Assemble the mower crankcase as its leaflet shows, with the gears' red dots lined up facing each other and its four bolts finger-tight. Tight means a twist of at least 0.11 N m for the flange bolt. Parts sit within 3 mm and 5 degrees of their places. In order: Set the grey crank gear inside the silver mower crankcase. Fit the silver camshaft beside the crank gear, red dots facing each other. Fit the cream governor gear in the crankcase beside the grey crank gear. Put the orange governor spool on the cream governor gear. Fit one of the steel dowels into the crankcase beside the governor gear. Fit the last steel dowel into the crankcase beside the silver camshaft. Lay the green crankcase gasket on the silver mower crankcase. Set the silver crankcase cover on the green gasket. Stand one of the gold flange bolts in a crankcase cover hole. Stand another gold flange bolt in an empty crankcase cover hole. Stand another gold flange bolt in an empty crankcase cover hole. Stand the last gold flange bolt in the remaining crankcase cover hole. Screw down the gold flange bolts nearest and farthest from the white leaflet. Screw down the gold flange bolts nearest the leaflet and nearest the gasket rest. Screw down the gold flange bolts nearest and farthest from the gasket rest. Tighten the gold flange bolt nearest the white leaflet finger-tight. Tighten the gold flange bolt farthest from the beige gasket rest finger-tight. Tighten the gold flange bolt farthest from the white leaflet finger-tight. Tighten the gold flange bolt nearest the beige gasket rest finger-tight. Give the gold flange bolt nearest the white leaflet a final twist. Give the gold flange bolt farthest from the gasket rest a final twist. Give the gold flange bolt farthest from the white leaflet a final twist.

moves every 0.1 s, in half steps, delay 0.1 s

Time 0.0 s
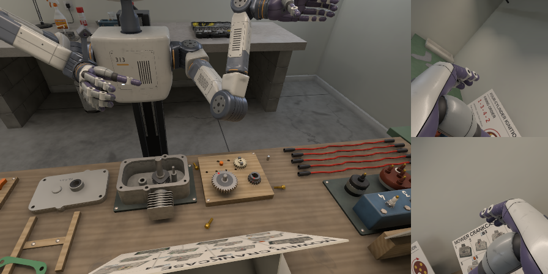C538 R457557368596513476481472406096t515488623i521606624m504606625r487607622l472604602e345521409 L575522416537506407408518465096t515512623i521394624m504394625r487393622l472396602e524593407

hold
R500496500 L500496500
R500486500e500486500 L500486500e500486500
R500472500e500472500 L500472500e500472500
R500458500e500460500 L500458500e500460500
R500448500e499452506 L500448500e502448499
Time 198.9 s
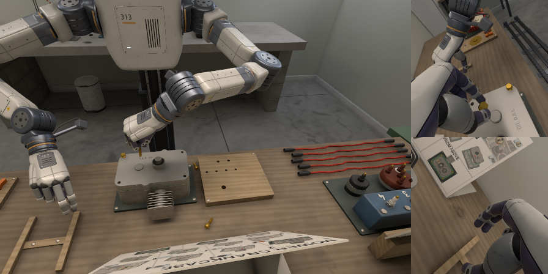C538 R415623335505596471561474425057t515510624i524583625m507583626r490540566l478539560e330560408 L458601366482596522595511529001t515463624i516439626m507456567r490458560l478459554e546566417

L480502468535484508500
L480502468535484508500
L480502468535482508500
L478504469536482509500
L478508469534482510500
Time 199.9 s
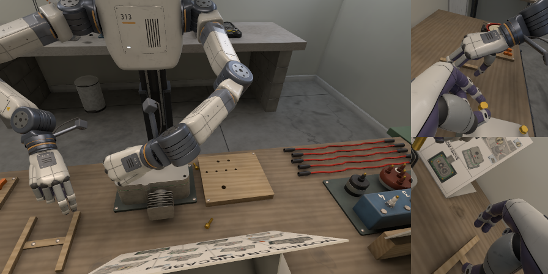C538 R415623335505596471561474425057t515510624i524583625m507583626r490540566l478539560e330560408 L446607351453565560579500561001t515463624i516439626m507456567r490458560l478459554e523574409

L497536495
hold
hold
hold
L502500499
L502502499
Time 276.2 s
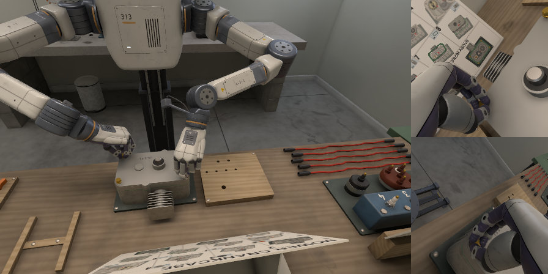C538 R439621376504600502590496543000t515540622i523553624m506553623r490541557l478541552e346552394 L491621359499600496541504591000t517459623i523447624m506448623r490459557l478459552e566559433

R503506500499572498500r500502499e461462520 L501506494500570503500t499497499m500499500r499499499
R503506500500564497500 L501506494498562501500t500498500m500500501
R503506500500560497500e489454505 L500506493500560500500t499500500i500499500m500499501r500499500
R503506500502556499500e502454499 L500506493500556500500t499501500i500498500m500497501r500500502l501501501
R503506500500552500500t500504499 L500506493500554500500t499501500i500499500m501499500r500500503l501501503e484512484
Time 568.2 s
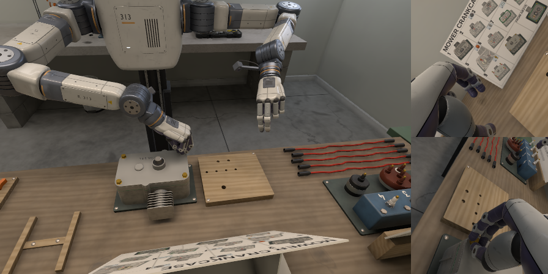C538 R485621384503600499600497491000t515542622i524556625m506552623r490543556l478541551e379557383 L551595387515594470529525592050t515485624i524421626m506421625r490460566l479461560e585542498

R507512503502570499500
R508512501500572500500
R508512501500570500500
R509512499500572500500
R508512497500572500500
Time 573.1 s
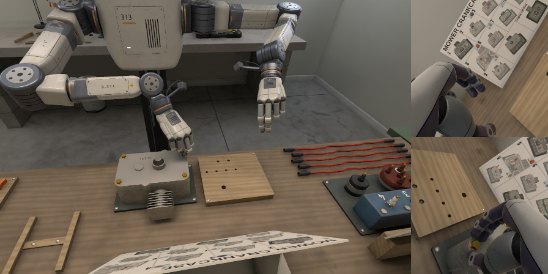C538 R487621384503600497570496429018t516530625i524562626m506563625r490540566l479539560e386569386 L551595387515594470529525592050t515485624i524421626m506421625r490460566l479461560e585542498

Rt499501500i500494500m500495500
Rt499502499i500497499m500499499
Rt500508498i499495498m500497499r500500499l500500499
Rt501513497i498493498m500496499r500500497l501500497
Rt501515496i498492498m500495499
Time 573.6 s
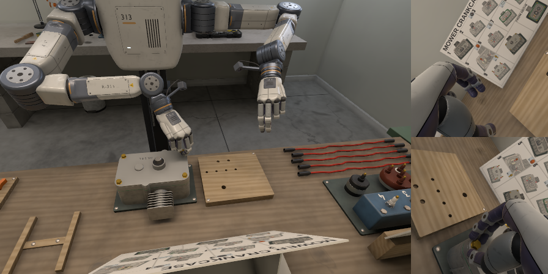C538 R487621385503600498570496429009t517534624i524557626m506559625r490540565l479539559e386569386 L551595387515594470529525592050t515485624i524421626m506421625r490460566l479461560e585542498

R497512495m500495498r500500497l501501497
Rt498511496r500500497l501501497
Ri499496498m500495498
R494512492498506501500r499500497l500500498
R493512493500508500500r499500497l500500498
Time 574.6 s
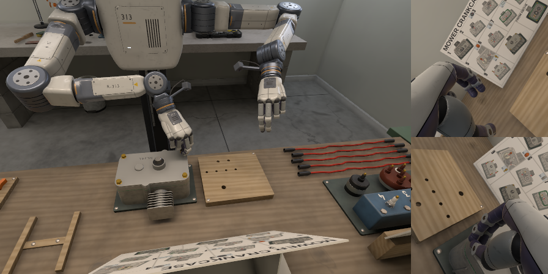C538 R487621385503600497560496420000t518544621i524554624m506557624r490541557l478541552e389572387 L552595387515594470529525592050t515485624i524421626m506421625r490460566l479461560e585542498

R491512494500538500500m500496499
R491512494500538500500r500501499e527514508
R491512494501538502500r499501499
R491512494501538502500r499501499
R489514495500538503500
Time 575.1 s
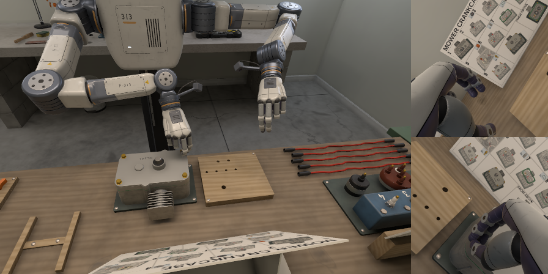C538 R488621385502600497533496406000t518544621i524554624m506558624r490542556l477542551e397575388 L552595387515594470529525592050t515485624i524421626m506421625r490460566l479461560e585542498

R489514495500538503500r500501500
R489514495501538502500
R488514494501540502500
R488516494501540502500e528514512
R491514494501532502500
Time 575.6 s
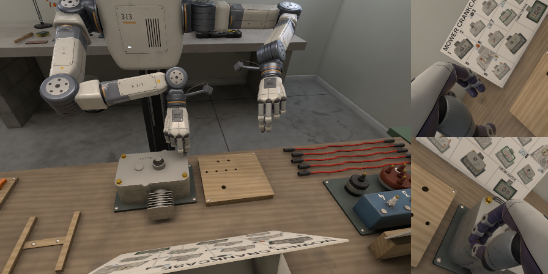C538 R487621385501600496502496400000t516543621i523552624m506558625r490543556l477542551e405579391 L551595387515594470529525592050t515485624i524421626m506421625r490460566l479461560e585542498

R493514493500520503500
hold
hold
hold
Rt501504499i499500500m500495498l501500500
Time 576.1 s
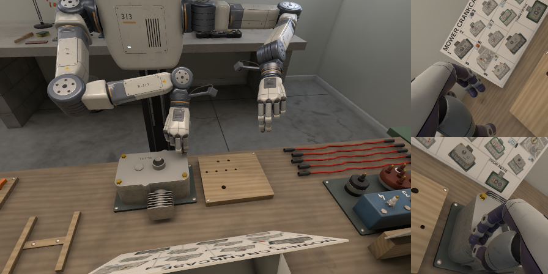C538 R488621385500600496495496400000t515543621i523551623m506559625r490543556l477542551e408579392 L551595387515594470529525592050t515485624i524421626m506421625r490460566l479461560e585542498

Rt500499501i500504501m500498500r500499503l501499502
Rt500495501i501507501m500502500r500498504l501499504
Rt500492502i501510502m500504501r500499505l501499504
Rt500493501i501509501r500499505l501499504
Rr500499504l501499503
Rt500498500i500504501r500499503l501499503
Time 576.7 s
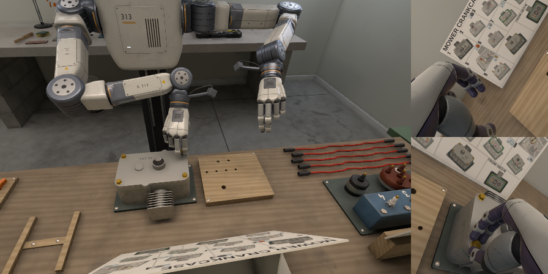C538 R487621384500600496494496400011t515534624i524559624m506561624r490542561l478540556e407579392 L551595387515594470529525592050t515485624i524421626m506421625r490460566l479461560e585542498

R497510502t500499500
R498506501t500499500i500502501r500500501
R498500501r500500501
R498494501
R498492501l501500501
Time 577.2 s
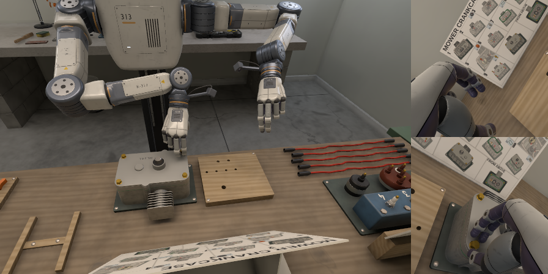C538 R486621384500600496494496400017t515531624i524563625m506563625r490540565l478539559e407579392 L551595387515594470529525592050t515485624i524421626m506421625r490460566l479461560e585542498

R500494500r500500501
Rt500499501
hold
hold
hold
R500500500500492500500
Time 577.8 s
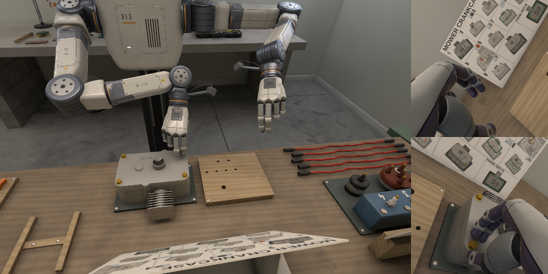C538 R486620384500600496494496400018t515530625i524563625m506563625r490540566l479539560e407578392 L551595387515594470529525592050t515485624i524421626m506421625r490460566l479461560e585542498

R500500500502458499500
R497502500502420499500e423470474
R494502499500398500500
R494500499500392500500
R497500500502390499500e408454484
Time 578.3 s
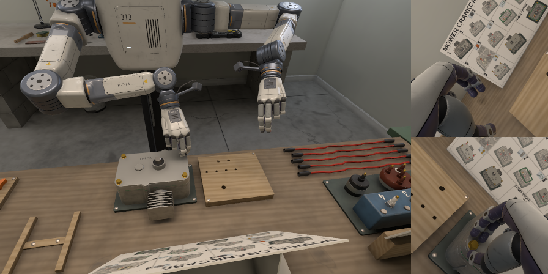C538 R486620384501600497547497412018t515530625i524563625m506563625r490540566l479539560e395574388 L551595387515594470529525592050t515485624i524421626m506421625r490460566l479461560e585542498

R499498498502392499500
R499498498502402499500
R499500498500412497500e472432485
R499500498500420497500
R498498494502426499500
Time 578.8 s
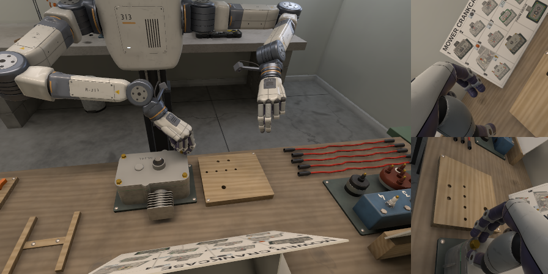C538 R486620384502600499599497484018t515530625i524563625m506563625r490540566l479539560e380557383 L551595387515594470529525592050t515485624i524421626m506421625r490460566l479461560e585542498

R499498496502428499500
R500500497502438499500
R502504499502462499500
R501508502502486499500
R501512502
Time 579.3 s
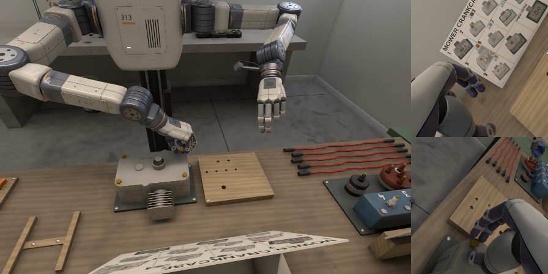C538 R486620384503600501597497525018t515530625i524563625m506563625r490540566l479539560e382557383 L551595387515594470529525592050t515485624i524421626m506421625r490460566l479461560e585542498

R500516500
hold
hold
hold
hold
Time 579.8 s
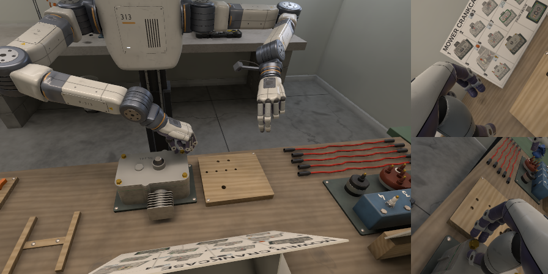C538 R486620384503600501597497525018t515530625i524563625m506563625r490540566l479539560e382557383 L551595387515594470529525592050t515485624i524421626m506421625r490460566l479461560e585542498

Rt500505500i500495500m500495500
R498516501500502500500
Rt500505500i500495500m500495500
R500516500502502499500t500505499i499498499m500498499r500500499l500500499
R501516502502504499500t501509498i499496499m500496498r500500497l500500497
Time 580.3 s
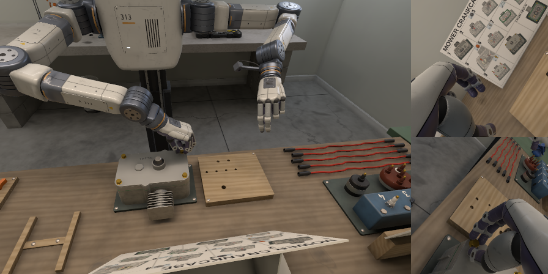C538 R486620384503600501597497524008t515535624i524559626m506558626r490540566l479539560e382557383 L551595387515594470529525592050t515485624i524421626m506421625r490460566l479461560e585542498

R501514502500506500500t501508498i499496499m500496498l501500497
R501514502500508500500i499496499r500500497
R501512502502510499500r500500497l501501498
R501512502502518499500t500504499l501500498
R501512502500526500500r499500497l500500498
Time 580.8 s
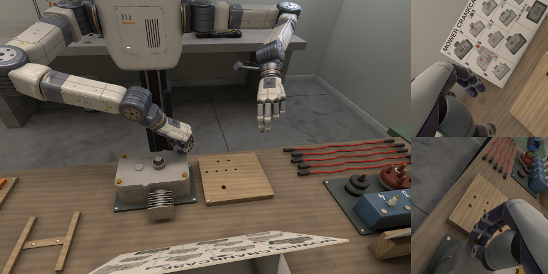C538 R486621384503600501599496515000t516541623i524558625m506555624r491540561l479540556e381556383 L551595387515594470529525592050t515485624i524421626m506421625r490460566l479461560e585542498

R502512503498544501500i499496499r499500497l500500498e488512504
R502512503498560501500t500502500i499496499l500500498e486530508
R502514503500568500500r500501498l500501498
R503514500500572500500t501501500i499497499m500499500
R504512499499574498500t501500500m500499500r500502500l501501500
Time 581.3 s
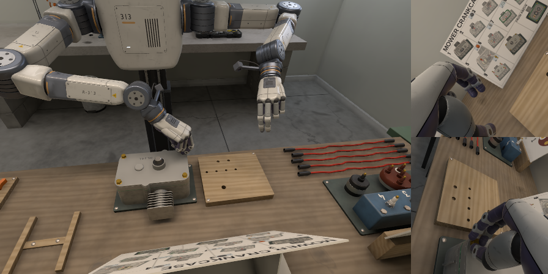C538 R485621384503600500595497468001t514541623i525557625m506556624r490541558l478540553e380561384 L551595387515594470529525592050t515485624i524421626m506421625r490460566l479461560e585542498

R505512497499576498500t501499500i498499499m501499500r500501501l501500501
R503512498499576498500t501499500i498498499r500500503l501500502
R503512498497576500500l501500503e550542512
R503512500498574501500t501504500i499498500m500499500l501500502e559534510
R504512499500572500500t501507499i499497499m500498499r500500499l501500499e562532512
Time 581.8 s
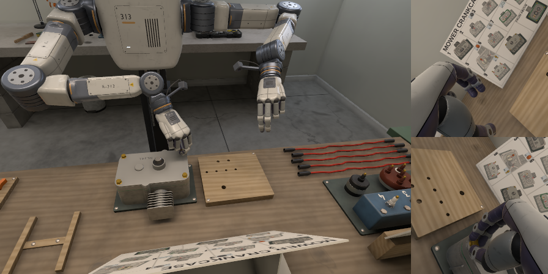C538 R486621384502600497557497418002t515539623i523556625m506556625r490541561l478540556e389571387 L551595387515594470529525592050t515485624i524421626m506421625r490460566l479461560e585542498

R503512498500550500500r500500497
Rt501503499
Rt501501500i500499500m500499500r499501498l500501499
Rt501500500i500500501r499501500
Rt500499500r500500502l501500501
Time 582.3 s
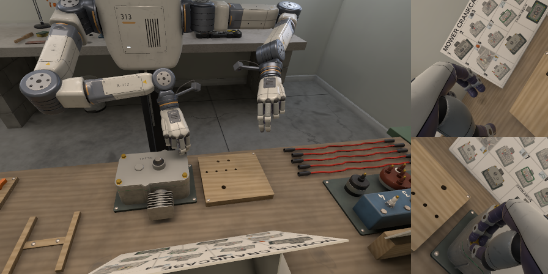C538 R486621385502600497539497408000t515540623i524555625m506556625r490542558l478541553e394574388 L551595387515594470529525592050t515485624i524421626m506421625r490460566l479461560e585542498

Rt500499500i500501500m500501500
Rt500497500i500503500m500503500r500499503l501499503
Rt500494501i500507501m500506501r500499505l501499504
Rt500493501i500508501m501507501r500499505l500499504
Rl500499503
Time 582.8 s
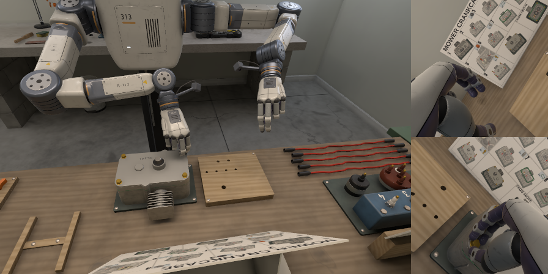C538 R487621384502600497539496408012t515533624i524560625m506560625r490540564l479539558e395574388 L551595387515594470529525592050t515485624i524421626m506421625r490460566l479461560e585542498

Ri500504500
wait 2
R497510500
R497506500i500499500
R500504500
R500500500
R500498500
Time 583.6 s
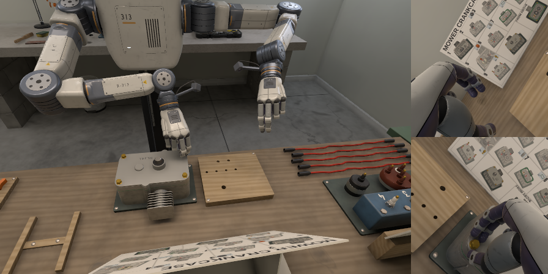C538 R486621384502600497539496408017t515530625i524563625m507563625r491540566l478539559e395574388 L551595387515594470529525592050t515485624i524421626m506421625r490460566l479461560e585542498

R500494500
R500492500
hold
hold
hold
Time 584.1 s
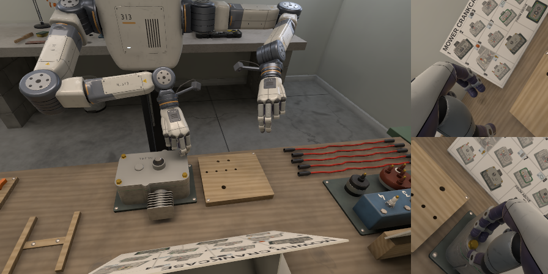C538 R486620384502600497538497408018t515530625i524563625m507563625r490540566l478539559e395574388 L551595387515594470529525592050t515485624i524421626m506421625r490460566l479461560e585542498

R494482499497496500500t500499500i500501500
R488466496496488498500
R474466494497476500500
R461480493500466500500
R455486492499462498500e419472496
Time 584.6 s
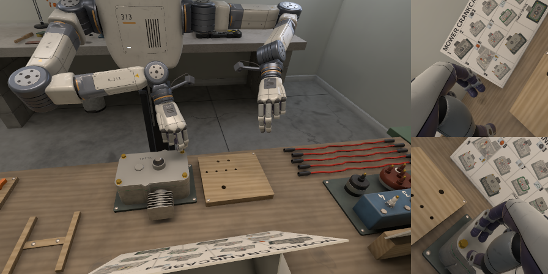C538 R482614383502600496552495415019t515530625i524564625m507563625r490540566l478539559e386570386 L551595387515594470529525592050t515485624i524421626m506421625r490460566l479461560e585542498

R455488492496460498500
R457492494493460497500
R458494495490462497500
R458494495489464495500
R461494496485464493500
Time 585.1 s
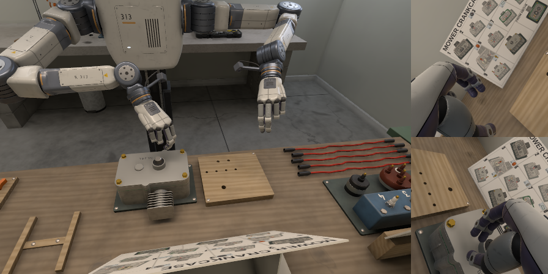C538 R471612382507599490577488437019t515530625i524564625m507563625r490540566l478539559e366564388 L551595387515594470529525592050t515485624i524421626m506421625r490460566l479461560e585542498

R459496494487464492500
R459500494489464495500
R461500493494464499500
R463500492500464503500e456448511
R463500492505464507500e469434505
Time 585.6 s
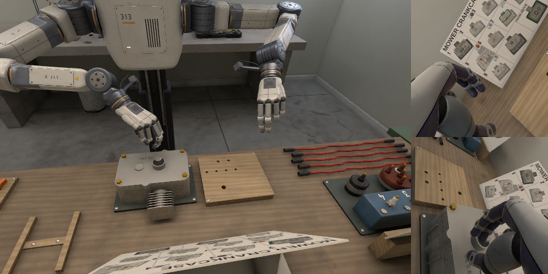C538 R461611380514598486592482466019t515529625i524564625m507563625r490540566l478539559e350557393 L551595387515594470529525592050t515485624i524421626m506421625r490460566l479461560e585542498

R464500491510466510500
R464502491511466512500
R463502489511464512500
R460504489510462510500
R460504492509462509500
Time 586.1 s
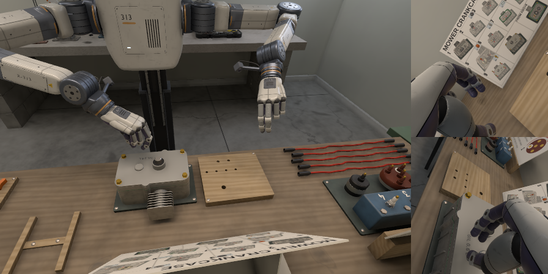C538 R452611378508600496599492492019t515529625i524564625m507563625r490540566l478539559e347544393 L551595387515594470529525592050t515485624i524421626m506421625r490460566l479461560e585542498

R459506494506460505500
R459508494504458502500
R457510494502458499500
R459510494500460500500
R472506495500474500500
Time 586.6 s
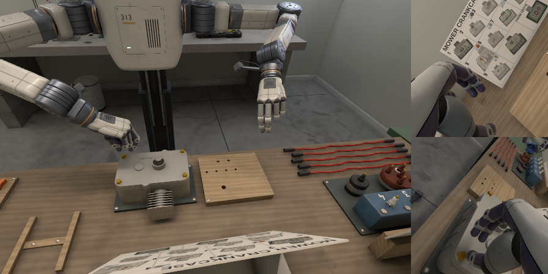C538 R441613376505600502596494529019t515529625i524564625m507563625r490540566l478539559e343548396 L551595387515594470529525592050t515485624i524421626m506421625r490460566l479461560e585542498

hold
hold
hold
R500518500e503498498
R500534500e509510496
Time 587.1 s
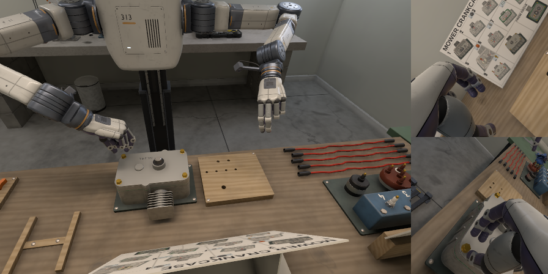C538 R439615376505600502594494533019t515529625i524564625m507563625r490540566l478539559e343549396 L551595387515594470529525592050t515485624i524421626m506421625r490460566l479461560e585542498

R500536500
R500528500
R500522500
R500520500
hold
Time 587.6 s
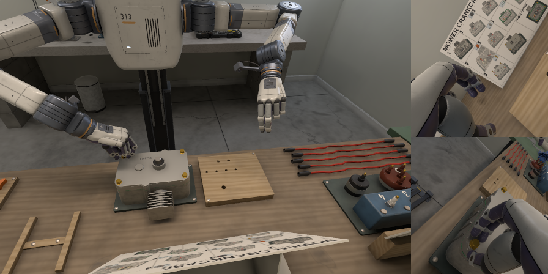C538 R440621376506600502594494533019t515529625i524564625m507563625r491540566l478539559e344552395 L551595387515594470529525592050t515485624i524421626m506421625r490460566l479461560e585542498

R497512500
hold
R496512498500500503500
hold
hold
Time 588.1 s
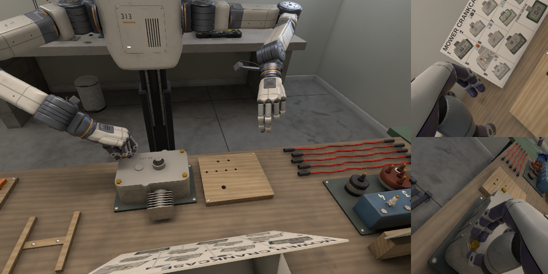C538 R440621376506600502594494533020t515529625i524564625m507564625r491540566l478539559e344552395 L551595387515594470529525592050t515485624i524421626m506421625r490460566l479461560e585542498

hold
hold
hold
R496512498501500504500t500506500i500496501m500496501
R497512500499502506500
Rt500506500i500495500m500495500
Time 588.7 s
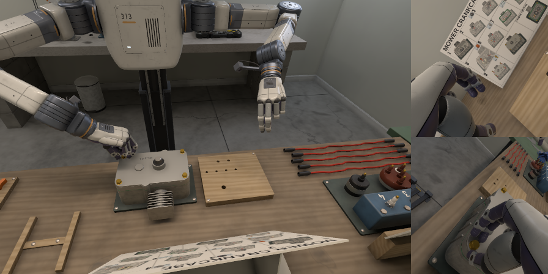C538 R440621376505600502594494533016t515531625i524563626m507562625r491540566l478539559e344552395 L551595387515594470529525592050t515485624i524421626m506421625r490460566l479461560e585542498

R496514498498502504500t500503499i500497499m499498499
R496514498500504503500t501508498i499496499m499496499r500500499l501500499
R497514500501506502500t501510497i499495499m499496499r500500497l501501497
R497514500501506502500
R498514501501508502500r500500497l501501497
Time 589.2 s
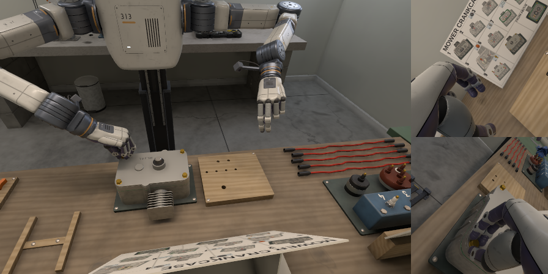C538 R439621376504600501596496529002t516539623i523557625m505556625r491540563l479540557e343551395 L551595387515594470529525592050t515485624i524421626m506421625r490460566l479461560e585542498

R501514502501516502500r500500497l501501498
R501514502501528502500m501499499l500500498
R501514502500544503500r499500497l500500498e489478505
R501514502500556503500r499500497l500500498e489470505
R501514502500562500500l500501498e484480509
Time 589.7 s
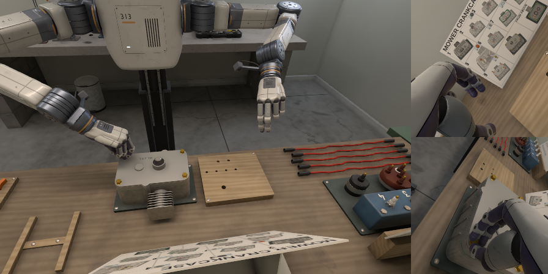C538 R439621376503600500600497500000t516540623i523556625m506555624r490540559l478540554e341547397 L551595387515594470529525592050t515485624i524421626m506421625r490460566l479461560e585542498

R502514503502562499500r500501498l500501498e483518514
R502514503502564499500l500501498
R501514502501568502500
R503514500501568502500r500501499
R504512499500570500500
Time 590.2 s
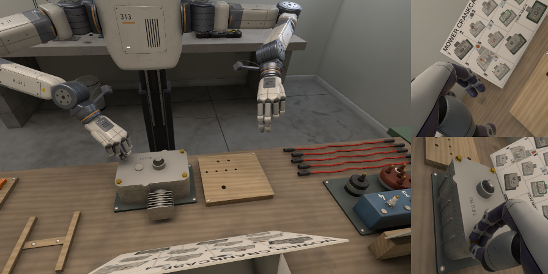C538 R439621377503600498585497447000t516540623i523556624m506555624r490541557l477541551e337554400 L551595387515594470529525592050t515485624i524421626m506421625r490460566l479461560e585542498

R504512499500570500500r499501499
R503512498500570500500r499501499
R503512498501570502500r499502499e547542479
R503512498501568502500e554538477
R503512498501550502500e543530482
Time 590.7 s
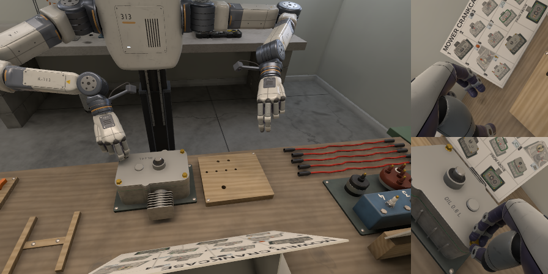C538 R440621377502600497541496409001t515539623i523556624m506555624r490543556l477541551e345564397 L551595387515594470529525592050t515485624i524421626m506421625r490460566l479461560e585542498

R502512496500526500500e526518492
hold
hold
hold
hold
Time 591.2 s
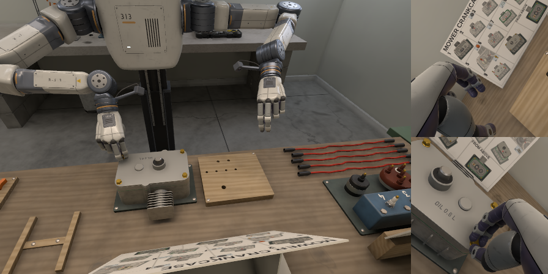C538 R440621377502600496530496405001t515539623i523555624m506555624r490543556l477541551e348566396 L551595387515594470529525592050t515485624i524421626m506421625r490460566l479461560e585542498

Rt500502499i500501500m500501500r500499502l501500501
Rt500496501i500505501m500505501r500499505l502498505
R500510497501500502500t500492501i501508501m500508501r500497509l501499506
Rt500493501
Ri500505501m501505501r500499505l501499504
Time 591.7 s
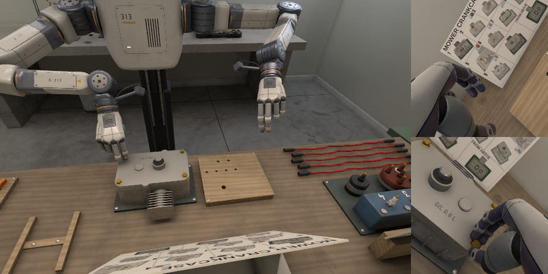C538 R440621376502600496530495405014t515532624i524561625m506561624r490540564l478540557e348566396 L551595387515594470529525592050t515485624i524421626m506421625r490460566l479461560e585542498

Ri500503501
R497508502
R497506502
R498502501
R498500501
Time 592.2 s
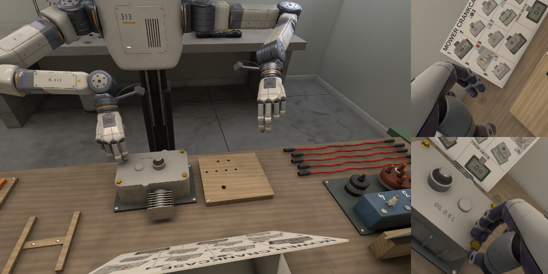C538 R440621376502600496530495405018t515531624i524564625m507564625r490540566l478539559e348566396 L551595387515594470529525592050t515485624i524421626m506421625r490460566l479461560e585542498

R500496500i500499500
R500494500501496502500
R500494500501460502500
R497498500500418500500
R494500499500400500500e436442528
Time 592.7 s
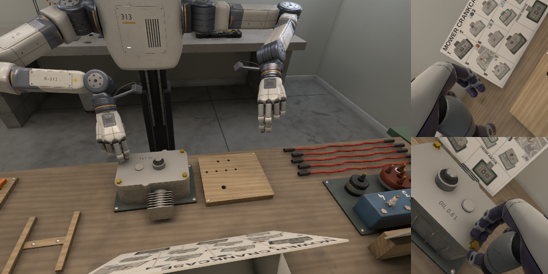C538 R440620377501600498554497416018t515531624i524563625m507564625r490540566l479539560e343562398 L552595387515594470529525592050t515485624i524421626m506421625r490460566l479461560e585542498

R496498498500404497500e460430513
R499498498500414497500
R500498497500424497500
R500498497502432499500
R499498496502438499500
